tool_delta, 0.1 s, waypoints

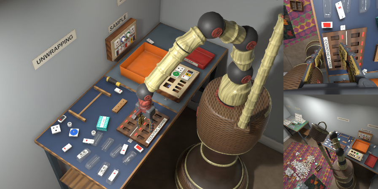R 22 1347 970, 3 100 2, -77 1 63, 56. Base. Camera 1474, 0 75 66, 100 0 0

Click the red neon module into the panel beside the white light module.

R580488523499502501501 B500500500
